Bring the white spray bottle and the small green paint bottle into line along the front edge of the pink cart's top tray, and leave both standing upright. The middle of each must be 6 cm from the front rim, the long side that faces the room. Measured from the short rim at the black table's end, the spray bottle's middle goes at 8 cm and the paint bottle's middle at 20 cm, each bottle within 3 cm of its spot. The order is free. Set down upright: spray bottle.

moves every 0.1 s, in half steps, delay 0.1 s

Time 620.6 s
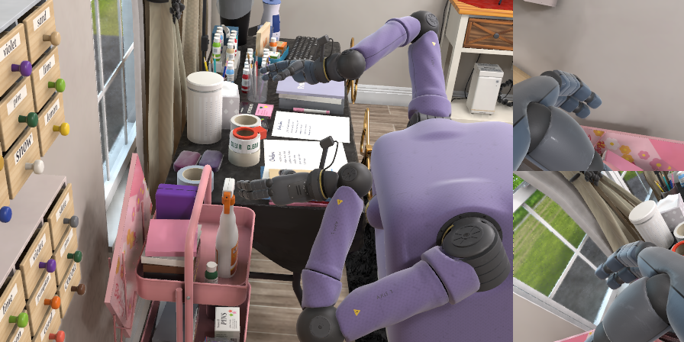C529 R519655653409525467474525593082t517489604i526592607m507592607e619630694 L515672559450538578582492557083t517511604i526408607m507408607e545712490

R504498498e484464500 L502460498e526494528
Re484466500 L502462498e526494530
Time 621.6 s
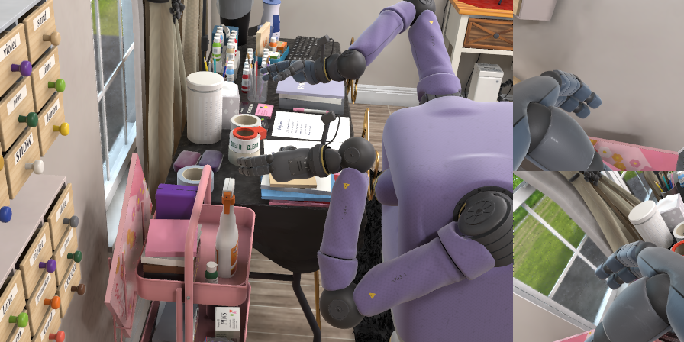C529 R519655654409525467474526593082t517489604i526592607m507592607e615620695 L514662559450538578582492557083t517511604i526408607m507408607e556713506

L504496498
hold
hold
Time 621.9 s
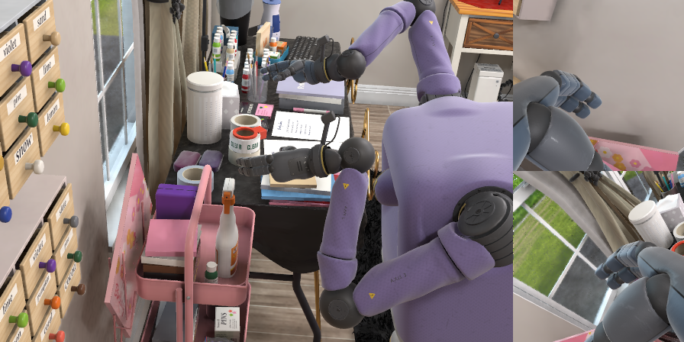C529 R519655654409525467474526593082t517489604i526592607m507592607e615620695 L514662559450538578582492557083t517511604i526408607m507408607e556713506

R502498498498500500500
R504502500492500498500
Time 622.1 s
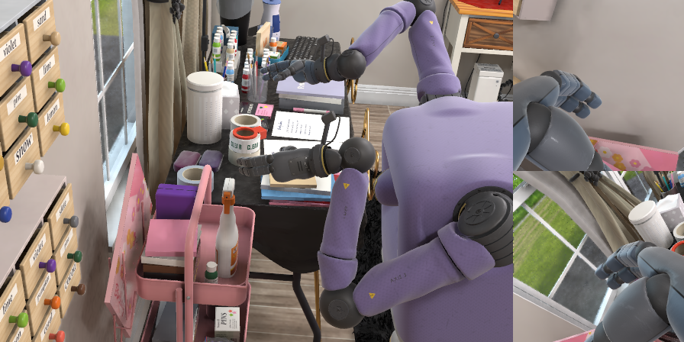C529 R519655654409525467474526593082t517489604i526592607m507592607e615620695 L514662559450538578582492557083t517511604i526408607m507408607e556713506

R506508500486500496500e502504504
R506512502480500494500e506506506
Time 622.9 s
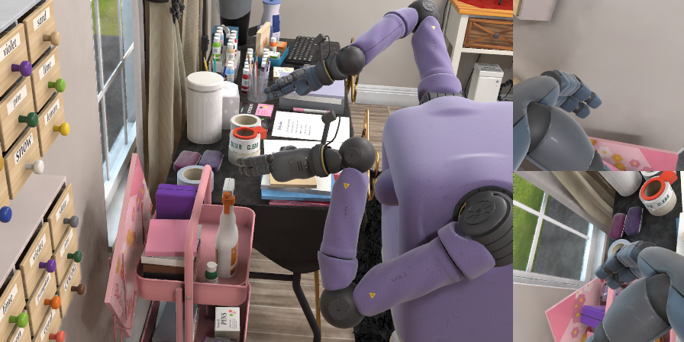C529 R522664652412517456481572567082t517489604i526592607m507592607e620628701 L514662559450538578582493557083t517511604i526408607m507408607e556713506

R514516474430498489500e516540520
R512508468422498489500e514546522
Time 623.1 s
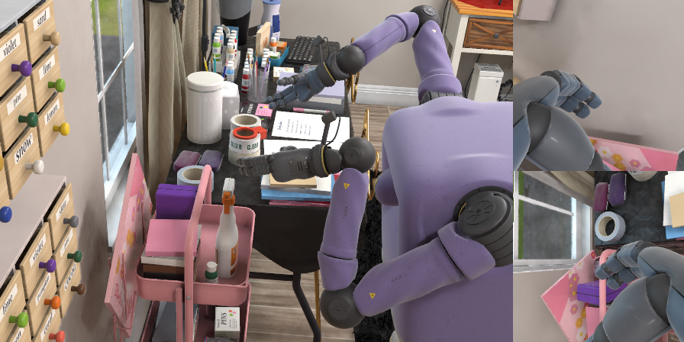C529 R524666649413506452485591539082t517489604i526592607m507592607e622633703 L514662559450538578582492557083t517511604i526408607m507408607e556713506

R512496464416500489500e512550522
R511486460412500489500e508554520
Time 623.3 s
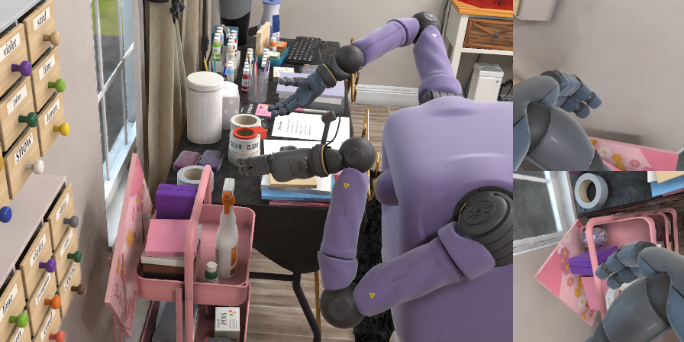C529 R524666646413497452488598516082t517489604i526592607m507592607e624638706 L514662559450538578582493557083t517511604i526408607m507408607e556713506

R507474460406498489500e504558518
R504460464400498489500e500560516
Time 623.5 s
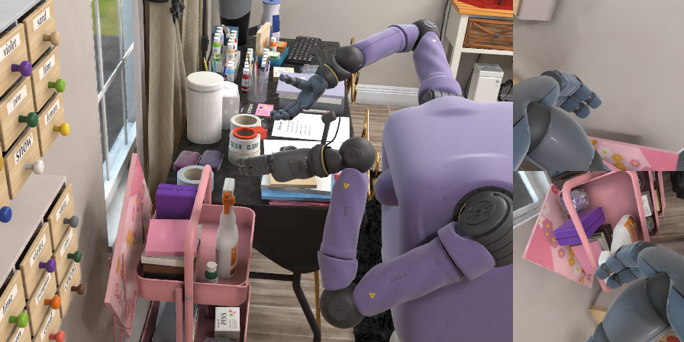C529 R525662641412481456493596472082t517489604i526592607m507592607e625645708 L514662559450538578582492557083t517511604i526408607m507408607e556713506

R502448472396500489500e496564514
R500440480394500489500e492568512
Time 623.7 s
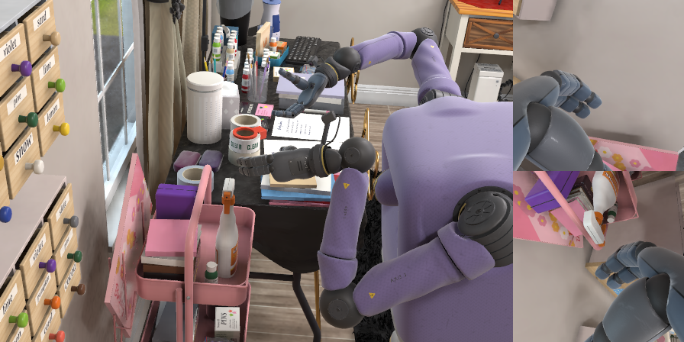C529 R525657639411471463496583445082t517489604i526592607m507592607e625651709 L514662559450538578582493557083t517511604i526408607m507408607e556713506

R496438492392500489500e488574508
R488438504390500487500
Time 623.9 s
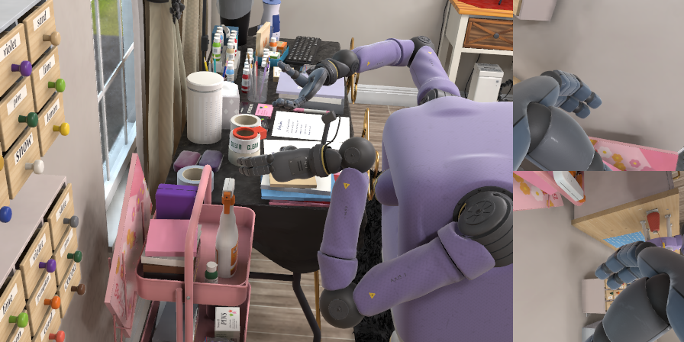C529 R524651639410463477499555416082t517489604i526592607m507592607e624658710 L514662559450538578582492557083t517511604i526408607m507408607e555713506

R484440516388500485500
R478450528390500483500
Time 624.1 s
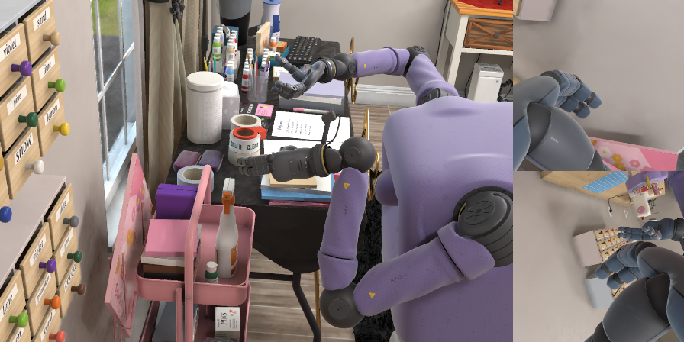C529 R522644641408462493501515401082t517489604i526592607m507592607e621665710 L514662559450538578582493557083t517511604i526408607m507408607e556713506

R472462534392502481500
R464480536394502477500
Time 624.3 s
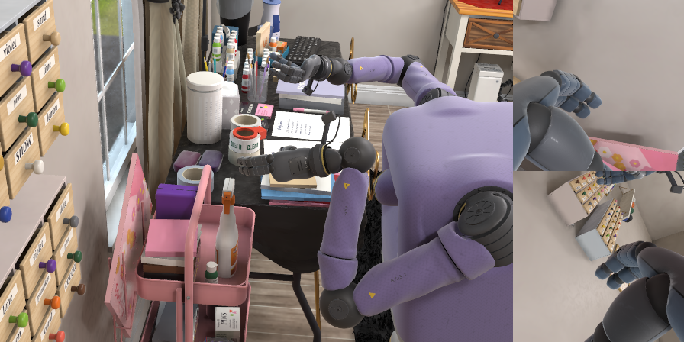C529 R518640646405469508500474403082t517489604i526592607m507592607e617673710 L514662559450538578582493557083t517511604i526408607m507408607e556713506

R460498534398500473500
R458514529404500469500e450554481
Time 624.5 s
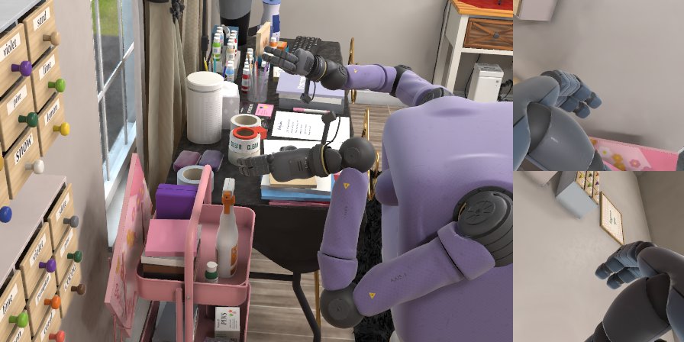C529 R514640650403484517496439421082t517489604i526592607m507592607e612680708 L514662559450538578582492557083t517511604i526408607m507408607e556713506

R456530519410500465500e448540479
R456544505416500463500e446538477
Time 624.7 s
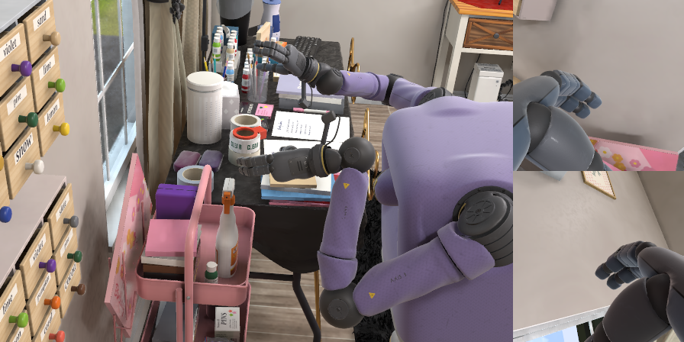C529 R508644653402503519487417446082t517489604i526592607m507592607e607684706 L514662559450538578582493557083t517511604i526408607m507408607e556713506

R458556491421498459500e444538473
R462562476429498457500e444532471
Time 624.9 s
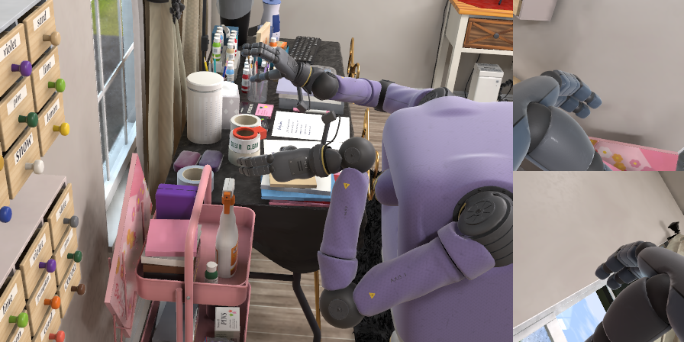C529 R503651652404523514473407473082t517489604i526592607m507592607e601688703 L514662559450538578582493557083t517511604i526408607m507408607e555713506

R470564464437498455500e444526469
R477566454447500455500e446522467
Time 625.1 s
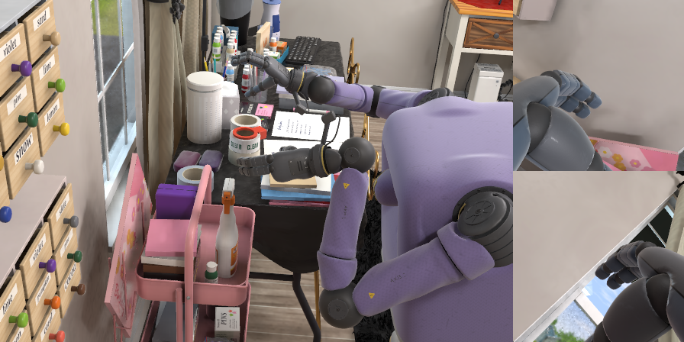C529 R500659648409542506458409495082t517489604i526592607m507592607e595691700 L514662559450538578582493557083t517511604i526408607m507408607e555713506

R485570448457500455500e452516469
R493572446469498454500e456512471
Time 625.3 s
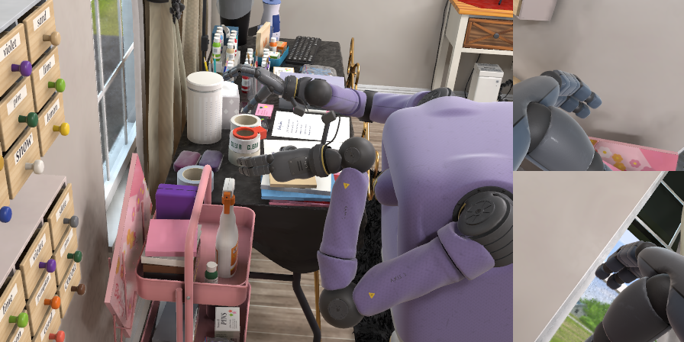C529 R498667643418557497443418510082t517489604i526592607m507592607e590693697 L514662559450538578582493557083t517511604i526408607m507408607e556713506

R501572448479498456500e460512471
R507568450485498458500e464512472
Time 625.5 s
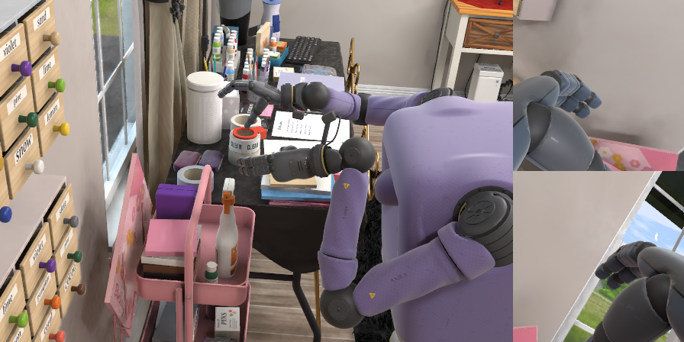C529 R498678636431572490428433517082t517489604i526592607m507592607e586694694 L514662559450538578582492557083t517511604i526408607m507408607e556713506

R513560452491496460500e468508474
R517554456496496464500e472506476
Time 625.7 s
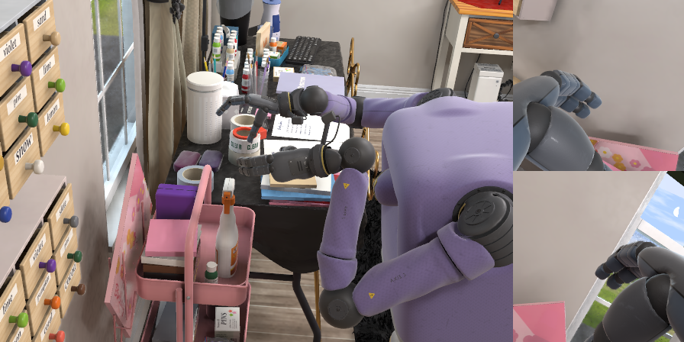C529 R500685631443581487418445517082t517489604i526592607m507592607e582695691 L514662559450538578582492557083t517511604i526408607m507408607e555713506

R520544462498496470500
R520536468500496474500
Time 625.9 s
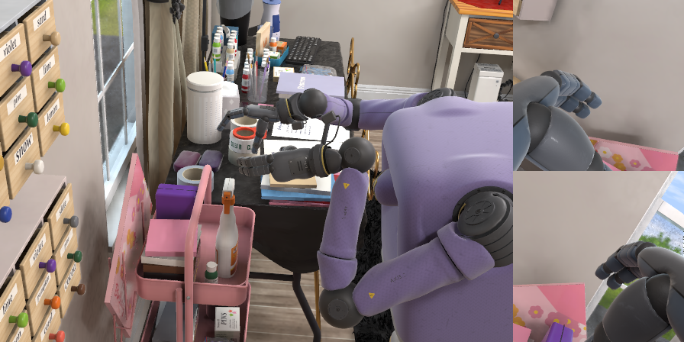C529 R502690627452587485413454516082t517489604i526592607m507592607e580696689 L514662559450538578582493557083t517511604i526408607m507408607e556713506

R516528474502496478500
R514518482502496484500
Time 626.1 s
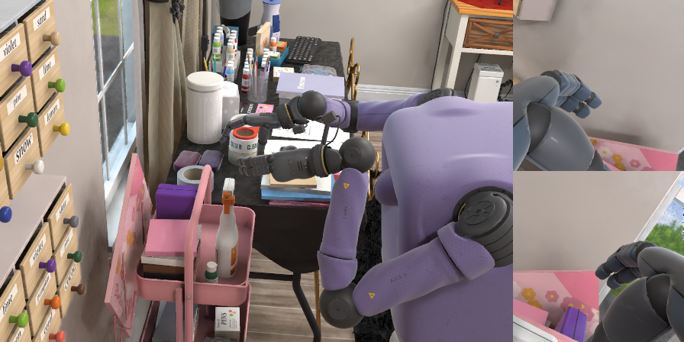C529 R503693625458589485410460515082t517489604i526592607m507592607e578696687 L514662559450538578582493557083t517511604i526408607m507408607e556713506

R510510488500498490500
R506504494
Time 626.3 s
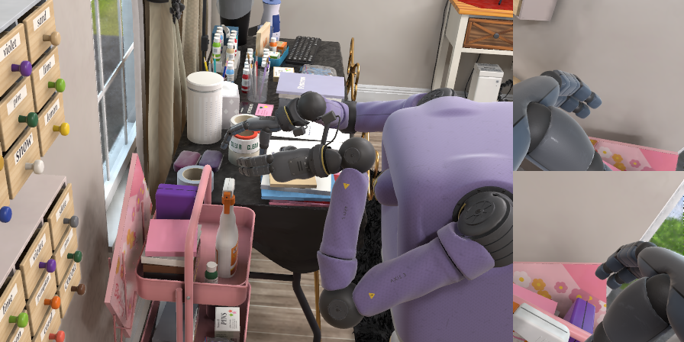C529 R504695624462591485408464514082t517489604i526592607m507592607e577696686 L514662559450538578582492557083t517511604i526408607m507408607e556713506

hold
hold
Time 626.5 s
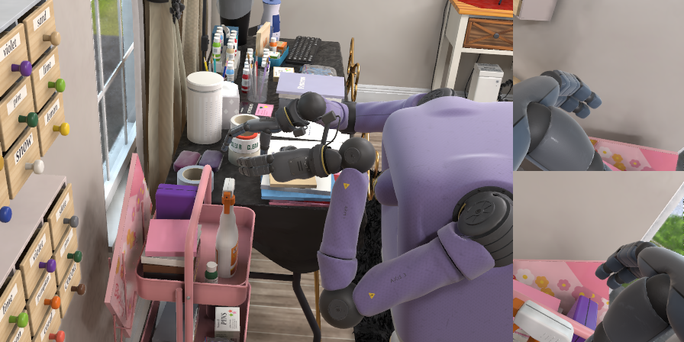C529 R504695623462591485408464514082t517489604i526592607m507592607e577696686 L514662559450538578582492557083t517511604i526408607m507408607e556713506

R502496498
hold
R500502496t500510501i500489500m500489500
R492516492t500506502i500496501m500498501
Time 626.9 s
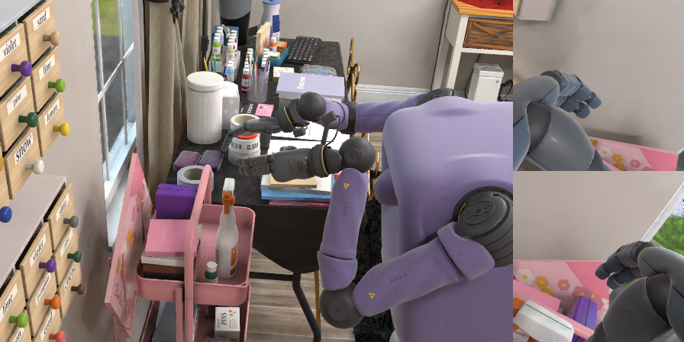C529 R504695623462591485408464514082t517491605i526589607m507589607e577697686 L514662559450538578582492557083t517511604i526408607m507408607e556713506

R486530488500498500500i500498500m500498500
R480540484t500505500i500496500m500496500
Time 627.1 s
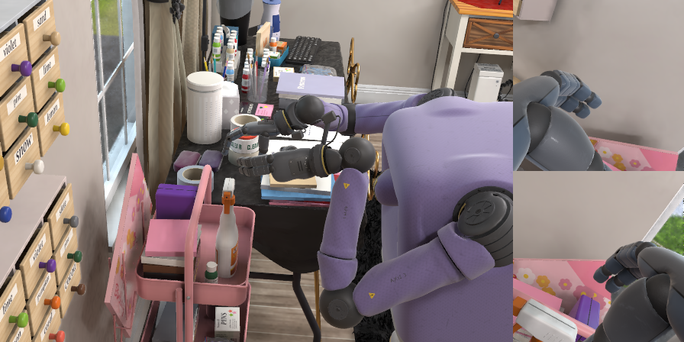C529 R502699622462591484408464514077t517495606i526587607m507587607e577698685 L514662559450538578582492557083t517511604i526408607m507408607e556713506

R478546484t500510499i500490499m500490499
R482550484502500500500t500510499i500489499m500489499
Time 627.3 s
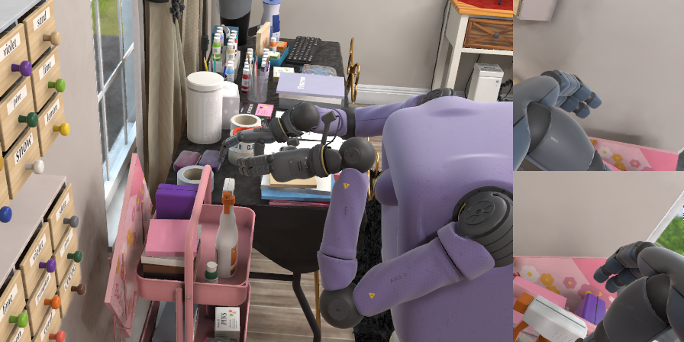C529 R499704620462591484408464514066t517500606i526582607m507582607e577701683 L514662559450538578582492557083t517511604i526408607m507408607e556713506

R486546486t500509500i500489500m500489500e500516488
R492540488502498502500t500512500i500488500m500488500
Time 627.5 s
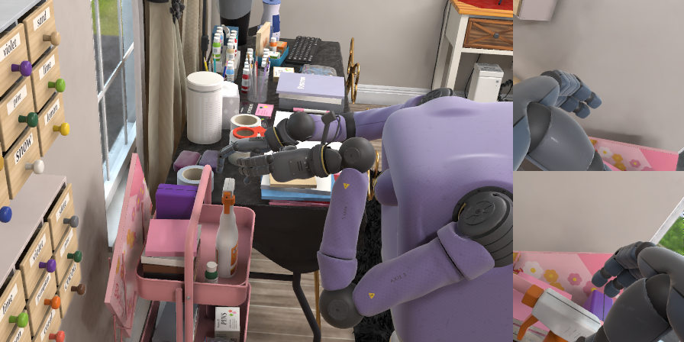C529 R498710619462591485408464513054t517506606i526575606m507575606e577703682 L514662559450538578582492557083t517511604i526408607m507408607e556713506

R494530492t500505500i500490500m500490500
R498522494t500504500i500495500m500495500
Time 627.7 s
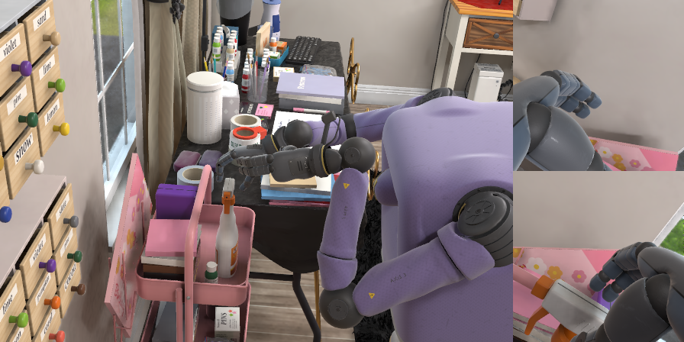C529 R497713618462591485408463512040t517512606i526568607m507568607e578705681 L514662559450538578582493557083t517511604i526408607m507408607e556713506

R500512496t500503500i500497500m500497500
R502504498
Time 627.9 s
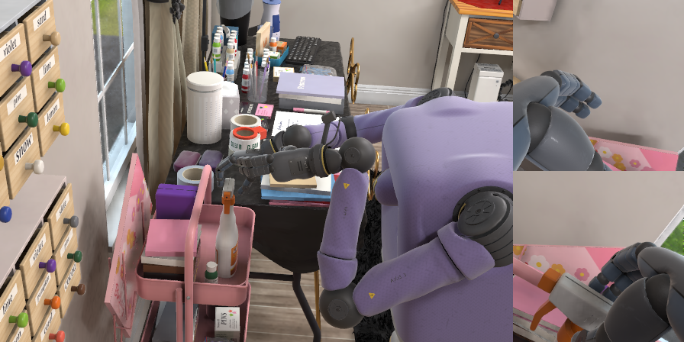C529 R496715618462591485408463513038t517513606i526566607m507566607e578705681 L514662559450538578582492557083t517511604i526408607m507408607e556713506

Rt500504499i500496499m500498499
Rt501511498i500491498m500495499
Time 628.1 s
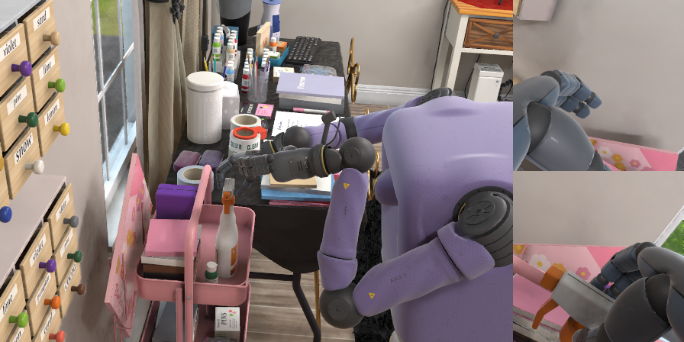C529 R496715618462591485408463513034t517515606i526565606m507565606e578706681 L514662559450538578582492557083t517511604i526408607m507408607e556713506

Rt500501500i500500501m500500501
Rt500498501i500502501m500502501
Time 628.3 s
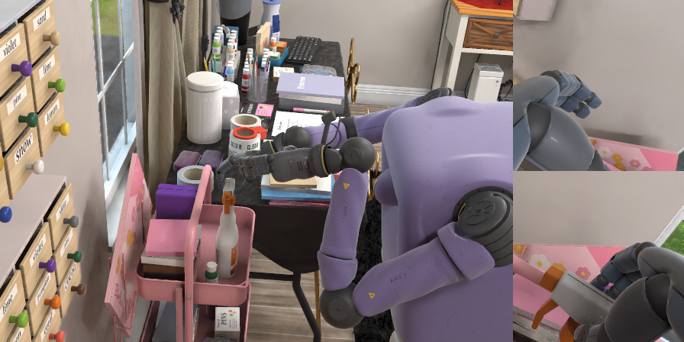C529 R496715618462591485408463513026t517520605i526562606m507562606e578706681 L514662559450538578582492557083t517511604i526408607m507408607e556713506

hold
R504494498
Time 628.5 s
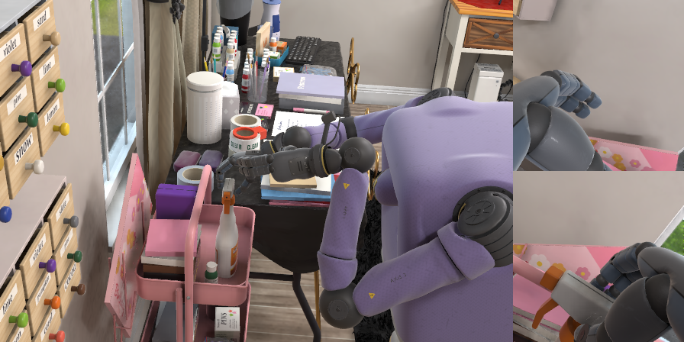C529 R496715618462591485408463513032t517517606i526565607m507565607e578706681 L514662559450538578582492557083t517511604i526408607m507408607e556713506

Rt500499500
hold
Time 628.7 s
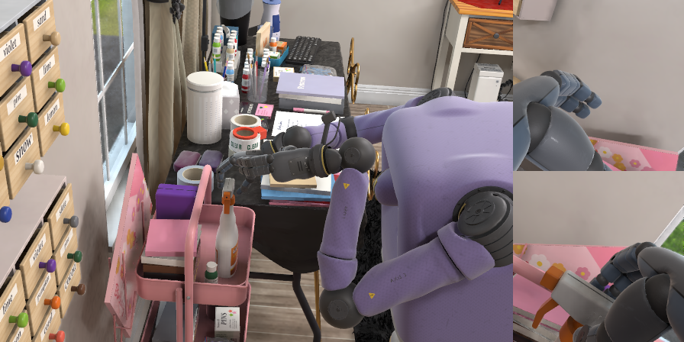C529 R497715618462591485408463513034t517516606i526565607m507565607e578705681 L514662559450538578582492557083t517511604i526408607m507408607e556713506

hold
Rt500506500i500494500m500494500
hold
Ri500494500m500499500
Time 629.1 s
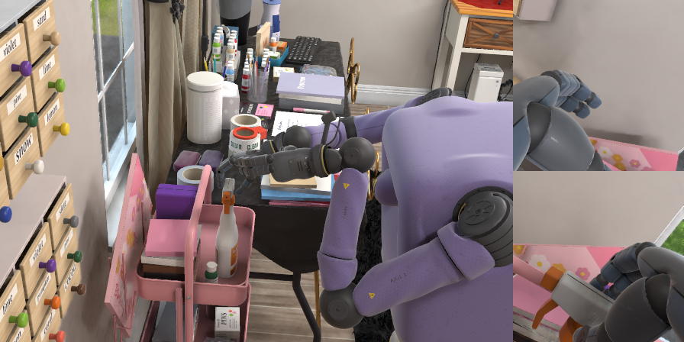C529 R496715618462591485408463513026t517520606i526561607m507561607e578705681 L514662559450538578582492557083t517511604i526408607m507408607e556713506

Rt500505500i500494500
Rt500503499i500496499m500497499
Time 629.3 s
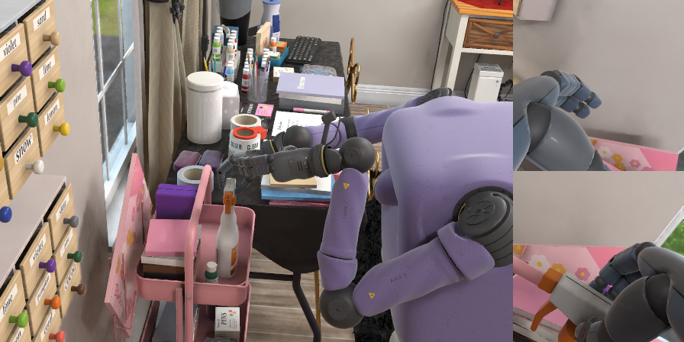C529 R496715618462591485408463513024t517522606i526561607m507561607e578705681 L514662559450538578582492557083t517511604i526408607m507408607e556713506

Rt501513496i500488496m500493498
Rt502523491i500481492m500489496
Rt503528489i500480491m500489496
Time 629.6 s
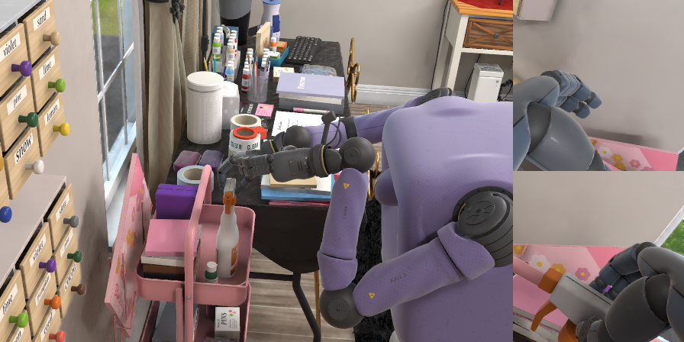C529 R496715618462591485408463513021t517522605i526559607m507559607e578705681 L514662559450538578582492557083t517511604i526408607m507408607e556713506

R502492498t503528489i500480491m500489496
R502484498
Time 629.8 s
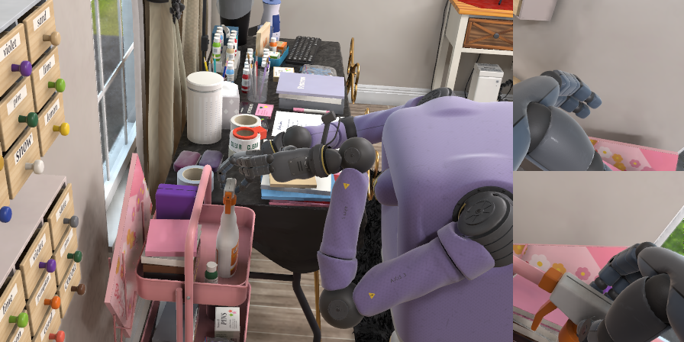C529 R497715618462591485408464513020t517523605i526559606m507559606e578705681 L514662559450538578582492557083t517511604i526408607m507408607e556713506

R502474498
R502464498
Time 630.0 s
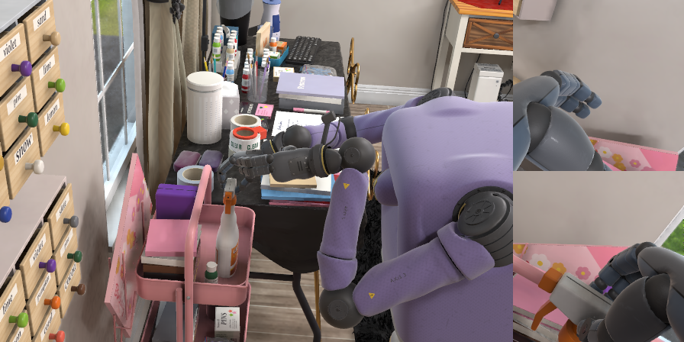C529 R497715618463592485407464512020t517523605i526558606m507558606e577705680 L514662559450538578582492557083t517511604i526408607m507408607e556713506

R502462500
R504470500
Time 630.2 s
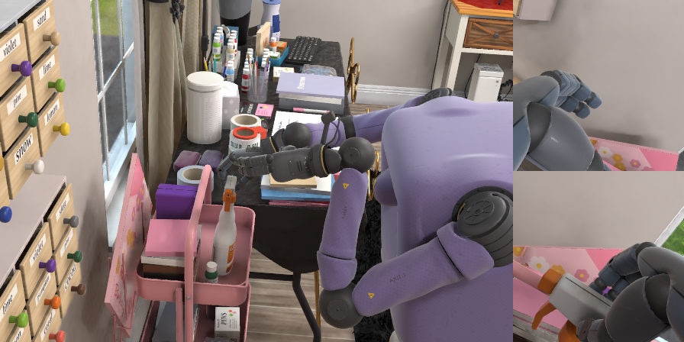C529 R496711618462591485408464513019t517522605i526557606m507557606e576704680 L514662559450538578582492557083t517511604i526408607m507408607e556713506

hold
hold
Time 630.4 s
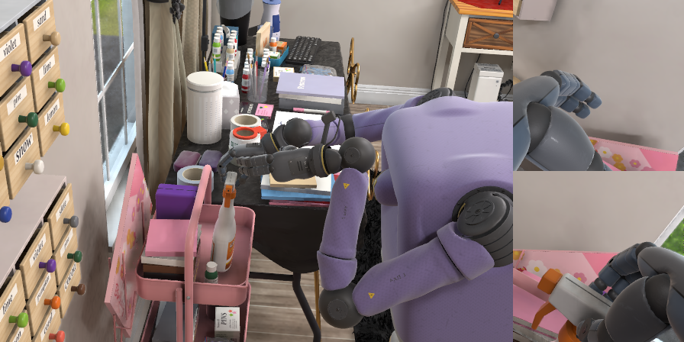C529 R497709618462591485408464512019t517522605i526557606m507557606e576703680 L514662559450538578582493557083t517511604i526408607m507408607e556713506

hold
R504492514500500500500
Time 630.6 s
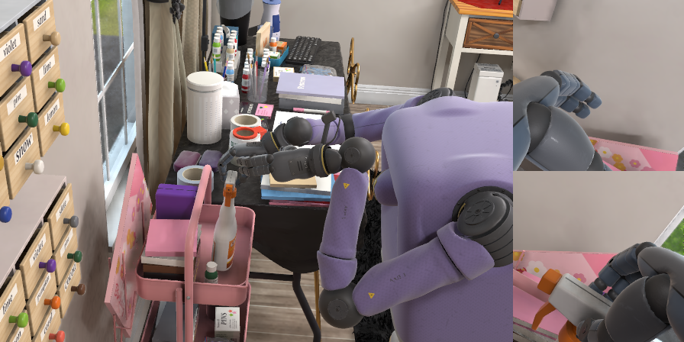C529 R497709618462591485408464513019t517522606i526557606m507557606e576703680 L514662559450538578582493557083t517511604i526408607m507408607e556713506

R506492532498500498500
R507492548498500496500
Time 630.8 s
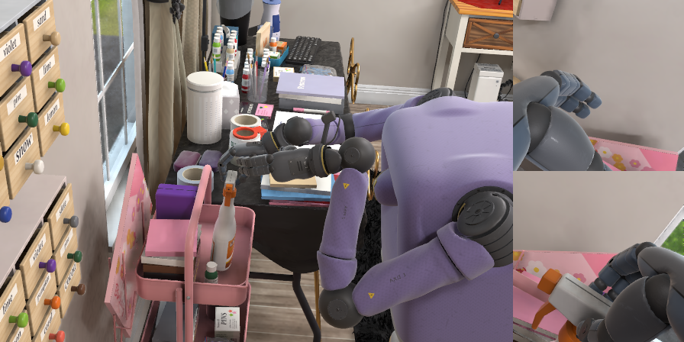C529 R497709620463592485407464513019t517522606i526557606m507557606e578703683 L514662559450538578582492557083t517511604i526408607m507408607e556713506

R507490560500500494500
R509490568500500494500e531472542
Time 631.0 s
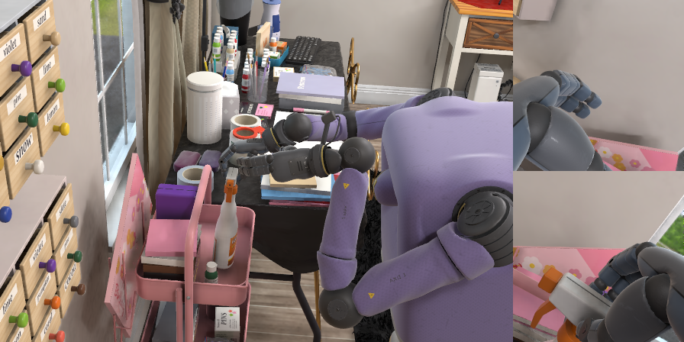C529 R497709626465592484407466513019t517522606i526557606m507557606e581701687 L514662559450538578582492557083t517511604i526408607m507408607e556713506

R509490570500500494500e535470544
R509492572498500494500e536470540
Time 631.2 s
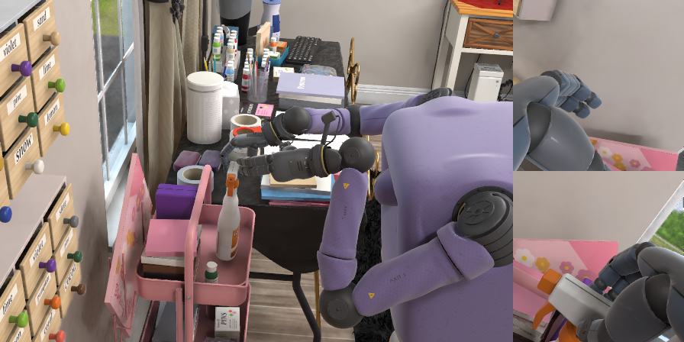C529 R498709633467593484406469513019t517522606i526557606m507557606e585697692 L514662559450538578582492557083t517511604i526408607m507408607e555713506

R509492570498500494500e536472534
R509502560500500494500e530478526
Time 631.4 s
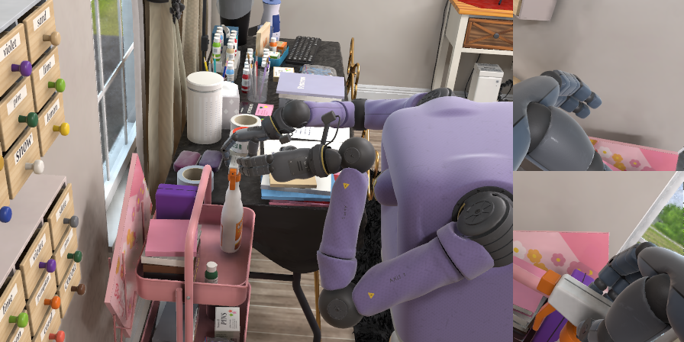C529 R499709641469594483405471513019t517522606i526557606m507557606e590694696 L514662559450538578582492557083t517511604i526408607m507408607e556713506

R507512546500500496500e524486518
R504520526e516498510
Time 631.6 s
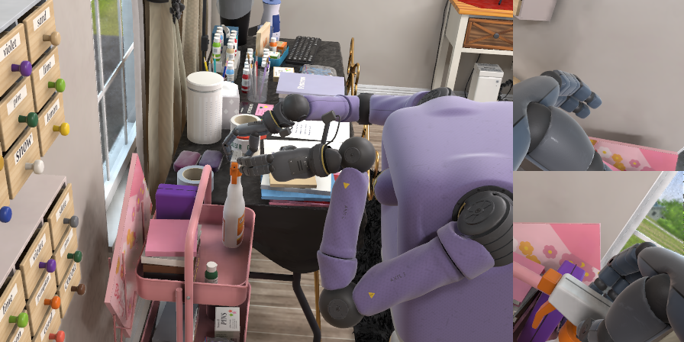C529 R500711648472594483404474513019t517522606i526557606m507557606e593693698 L514662559450538578582493557083t517511604i526408607m507408607e556713506

R504516512t503529488i500483492m500491497e508504502
R504512502e502506498
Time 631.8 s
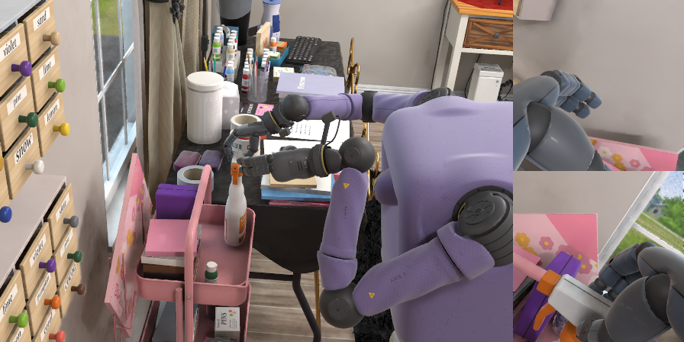C529 R500713650472594483404474513019t517522606i526557606m507557606e594693699 L514662559450538578582493557083t517511604i526408607m507408607e556713506

R504504498e498504496
R504500496e496502496
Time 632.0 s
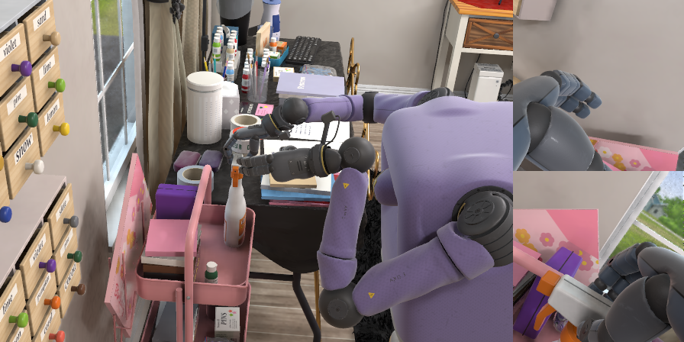C529 R500715650471594483405473513019t516522605i526557606m507557606e595693699 L514662559450538578582493557083t517511604i526408607m507408607e556713506

R504500496500500498500e494502496
R502500498e494502498
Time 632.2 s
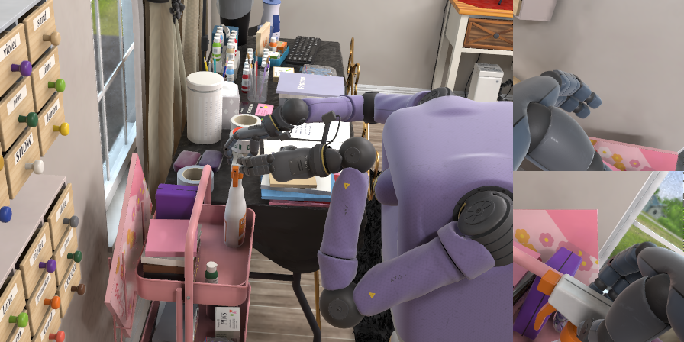C529 R500715650472594483404474513019t516523605i526557606m507557606e595693699 L514662559450538578582493557083t517511604i526408607m507408607e556713506

Re496504498
hold
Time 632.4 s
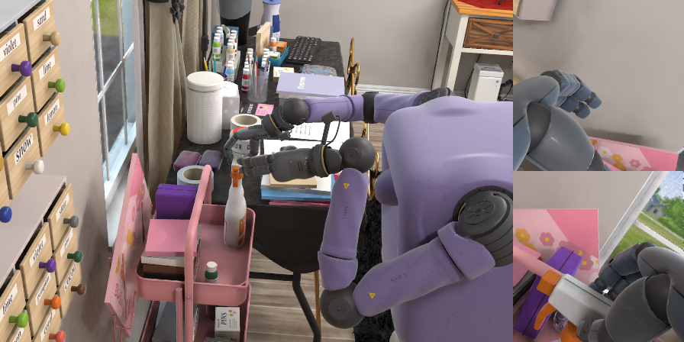C529 R500715650472595483404474513019t516523605i526557606m507557606e595693699 L514662559450538578582493557083t517511604i526408607m507408607e555713506

hold
R502492498
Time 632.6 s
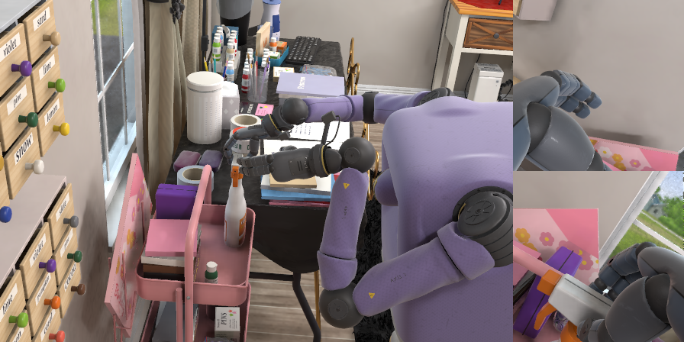C529 R500715650472595483404474513019t516523605i526557606m507557606e595693699 L514662559450538578582493557083t517511604i526408607m507408607e555713506

hold
hold
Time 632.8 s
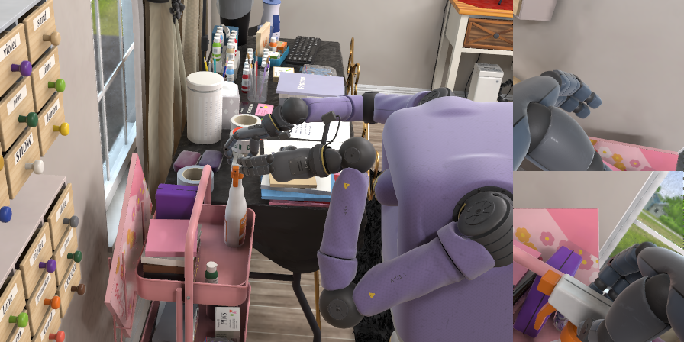C529 R500715650472595483404474513019t516523605i526557606m507557606e594693699 L514662559450538578582492557083t517511604i526408607m507408607e555713506

hold
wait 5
R502496498t503522493i500487495m500493498
